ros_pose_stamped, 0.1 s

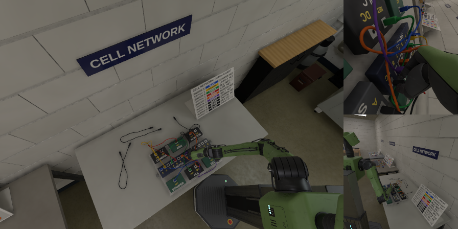R 383 -346 915, 37 -53 -76, 84 55 3, 0, tips 11 39 123, 16 59 126, 7 45 63, -10 43 55. Base. Camera 541 -81 2116, -1 -42 -91, -100 -3 2
pose: {position: {x: 0.3830, y: -0.3463, z: 0.9148}, orientation: {x: 0.450, y: 0.823, z: -0.151, w: 0.310}}
gripper: {position: 0.0000}
thumb: {thumb_x: 0.0110, thumb_y: 0.0386, thumb_z: 0.1226}
index: {index_x: 0.0156, index_y: 0.0586, index_z: 0.1264}
middle: {middle_x: 0.0066, middle_y: 0.0454, middle_z: 0.0631}
ring: {ring_x: -0.0100, ring_y: 0.0434, ring_z: 0.0555}
base: {forward: 0.0000, left: 0.0000, turn_left: 0.000}

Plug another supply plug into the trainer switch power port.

pose: {position: {x: 0.3823, y: -0.3474, z: 0.9147}, orientation: {x: 0.451, y: 0.824, z: -0.156, w: 0.304}}
thumb: {thumb_x: 0.0170, thumb_y: 0.0596, thumb_z: 0.1146}
index: {index_x: 0.0206, index_y: 0.0306, index_z: 0.1144}
middle: {middle_x: 0.0066, middle_y: 0.0454, middle_z: 0.0630}
ring: {ring_x: -0.0100, ring_y: 0.0434, ring_z: 0.0554}
base: {forward: -0.0001, left: 0.0000, turn_left: 0.000}
